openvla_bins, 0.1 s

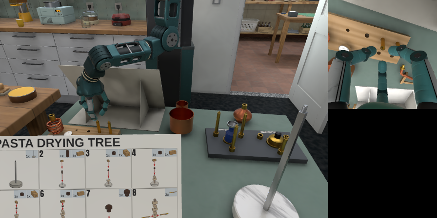R -267 20 829, 1 86 51, 92 19 -34, 28, tips 0 -22 152, 20 11 153, -19 11 152. Base. Camera 550, -1 -86 -51

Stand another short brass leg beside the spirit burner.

128 131 130 128 128 128 48 128 128 128 128 128 128 128 128 128 128 128 128
